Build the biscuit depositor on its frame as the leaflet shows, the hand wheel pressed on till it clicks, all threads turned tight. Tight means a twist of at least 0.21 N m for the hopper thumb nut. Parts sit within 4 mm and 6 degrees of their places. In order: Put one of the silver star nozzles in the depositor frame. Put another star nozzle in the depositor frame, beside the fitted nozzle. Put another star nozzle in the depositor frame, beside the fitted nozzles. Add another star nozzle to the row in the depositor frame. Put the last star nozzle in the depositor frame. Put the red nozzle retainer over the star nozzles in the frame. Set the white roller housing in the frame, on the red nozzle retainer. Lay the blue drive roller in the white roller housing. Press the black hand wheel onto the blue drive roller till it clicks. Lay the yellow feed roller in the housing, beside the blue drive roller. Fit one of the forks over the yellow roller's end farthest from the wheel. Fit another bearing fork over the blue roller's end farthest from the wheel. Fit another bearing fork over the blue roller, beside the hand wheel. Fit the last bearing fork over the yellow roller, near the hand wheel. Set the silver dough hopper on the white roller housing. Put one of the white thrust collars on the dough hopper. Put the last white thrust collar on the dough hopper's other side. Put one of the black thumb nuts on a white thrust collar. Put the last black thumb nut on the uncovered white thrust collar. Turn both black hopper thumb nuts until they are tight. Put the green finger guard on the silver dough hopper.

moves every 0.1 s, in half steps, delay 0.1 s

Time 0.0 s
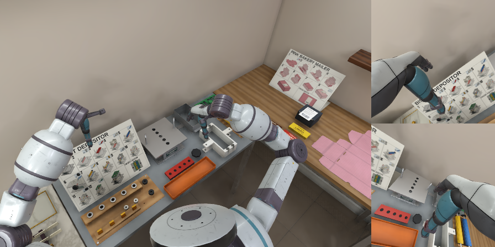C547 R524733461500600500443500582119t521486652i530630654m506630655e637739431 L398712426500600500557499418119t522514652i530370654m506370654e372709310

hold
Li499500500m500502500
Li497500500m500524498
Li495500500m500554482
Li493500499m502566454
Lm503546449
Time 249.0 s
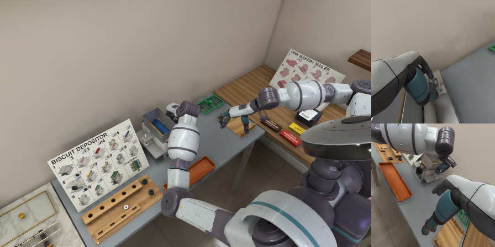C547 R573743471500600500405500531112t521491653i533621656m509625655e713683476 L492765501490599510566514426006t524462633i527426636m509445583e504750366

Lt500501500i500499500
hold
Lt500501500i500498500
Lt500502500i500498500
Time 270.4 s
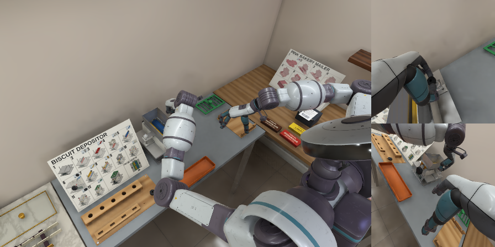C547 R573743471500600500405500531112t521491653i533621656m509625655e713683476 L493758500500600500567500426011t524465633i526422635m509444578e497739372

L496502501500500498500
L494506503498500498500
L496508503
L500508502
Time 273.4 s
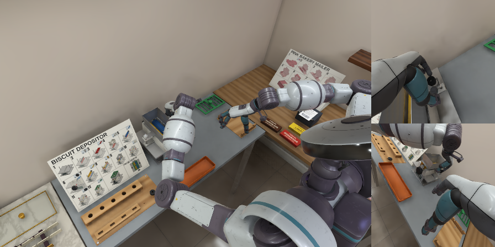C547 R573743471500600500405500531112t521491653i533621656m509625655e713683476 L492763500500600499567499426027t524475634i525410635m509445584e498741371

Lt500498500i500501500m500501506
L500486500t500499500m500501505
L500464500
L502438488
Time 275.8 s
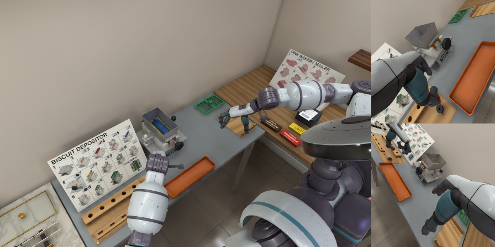C547 R573743471500600500405500531112t521491653i533621656m509625655e713683476 L479772417499600499517500401025t524473633i525411635m509446593e474739280

L453570438500528498500
L465566452500520498500
L482556474500512498500
L495538491
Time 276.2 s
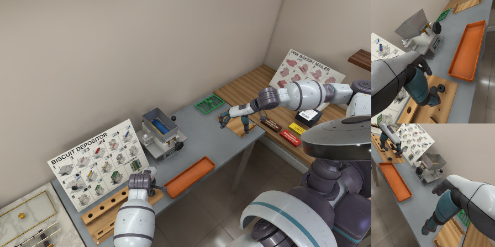C547 R573743471500600500405500531112t521491653i533621656m509625655e713683476 L469788403500600500496500400025t524473633i525411635m509446593e475733265

L498518500
hold
hold
hold
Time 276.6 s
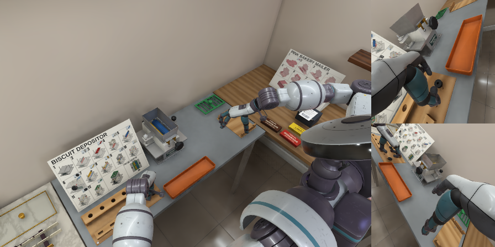C547 R573743471500600500405500531112t521491653i533621656m509625655e713683476 L469791403500600500495500400025t524473633i525411635m509446593e475733265

L502500500500512502500t500499500i500501500
L504500499500524502500t500496499i500504499m500500498
L504498499500530500500t500499500i500501500m499500500
L504502499500532500500m500500501
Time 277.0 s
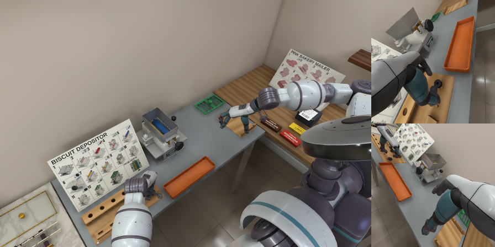C547 R573743471500600500405500531112t521491653i533621656m509625655e713683476 L470791403499600500480500402021t524471633i525413634m509446592e474732266

L506510499500532500500
L504518499500530500500
L502526500500518500500
L500534500
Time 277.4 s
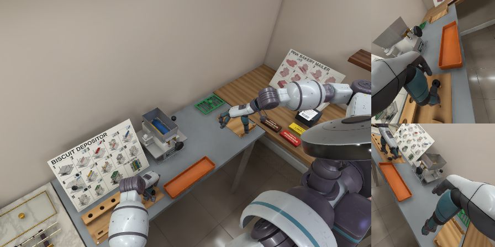C547 R573743471500600500405500531112t521491653i533621656m509625655e713683476 L470794403499600501462500408023t524472633i525412635m509446593e473733268

L502536500
L500530500
L500518500
L500506500500500500500
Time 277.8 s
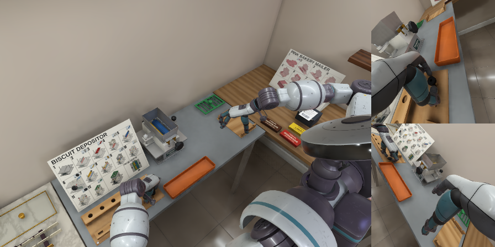C547 R573743471500600500405500531112t521491653i533621656m509625655e713683476 L471800402499600501461500408023t524472633i525412635m509446593e475735270

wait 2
Lt500497500i500503500
Lt500495500i501505500
hold
Lt500497500i501505500
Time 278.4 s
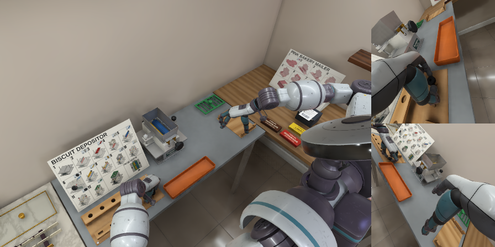C547 R573743471500600500405500531112t521491653i533621656m509625655e713683476 L471801402499600500461500408017t524469633i526416635m509446593e475736270

Li500504500
Lt500498500i500505500
Lt500498500i500504500
Lt500501500i500501500
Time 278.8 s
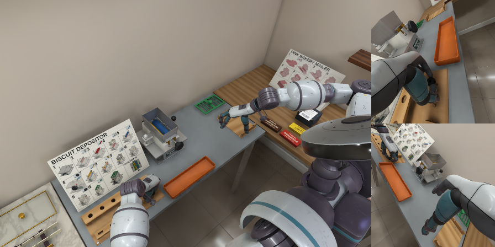C547 R573743471500600500405500531112t521491653i533621656m509625655e713683476 L471801402499600500461500408013t524466633i526421635m509446593e475736270

Lt500498499i500502499m500500498
Lt500494497i501505497m500501496
Lt501491497i502508497
Lt500494498i501506497m500500496
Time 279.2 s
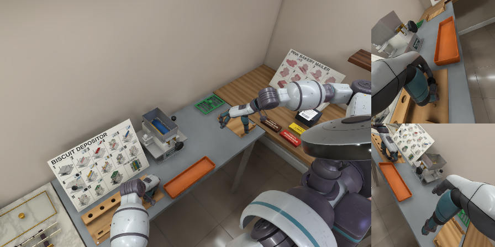C547 R573743471500600500405500531112t521491653i533621656m509625655e713683476 L471801402499600500461500408011t524465633i526421635m509446590e475736270

Lt500496499i500505498m500500496
Li500505498m500500496
L500486502m500500496
L499460504500498500500m500500496
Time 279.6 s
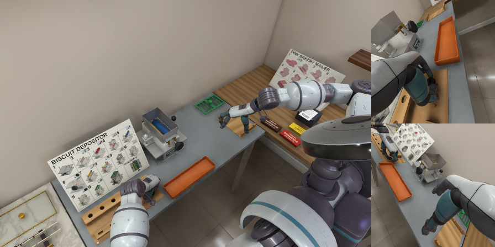C547 R573743471500600500405500531112t521491653i533621656m509625655e713683476 L471800402499600500461500408011t524465633i526421635m509446585e475735270

L495436521500490500500
L492426544500478498500m500500496
L488428562500470498500
L484438573498464500500t501495498i501506498m500499498
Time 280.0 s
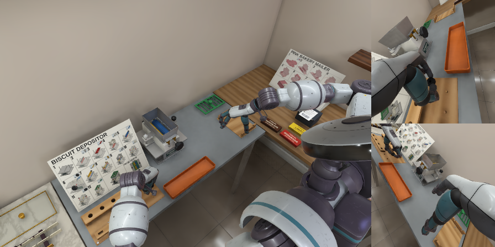C547 R573743471500600500405500531112t521491653i533621656m509625655e713683476 L469787409500600500472500404011t524465633i526421635m509446581e473734272

L482446577500462500500t501494498i501507498m500498499
L482446577500462500500t501493497i501508497
L482446575500462502500t501492497i502509496
L484446577500462502500t501491496i502510495
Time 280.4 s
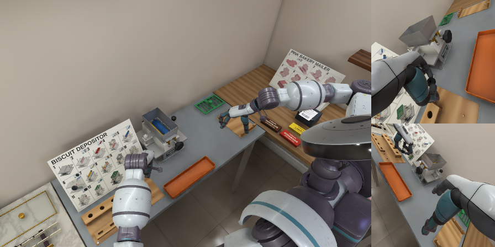C547 R573743471500600500405500531112t521491653i533621656m509625655e713683476 L465774427500600499503499400012t524465633i526421636m509444579e471737290

L484446577500460502500t501490496i502511495
L484446577500460502500
L484448577500462502500
L484448577500462502500
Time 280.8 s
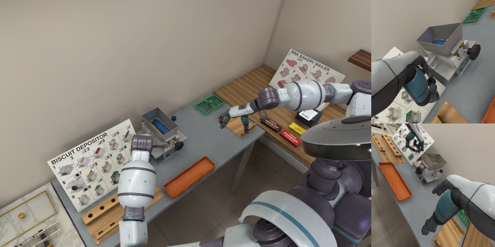C547 R573743471500600500405500531112t521491653i533621656m509625655e713683476 L462763441501600499528499404012t525465633i526421636m509444579e470738304

L482448577500462502500
L484448577500462502500
L486460575498462502500
L485484571498464502500e514486587
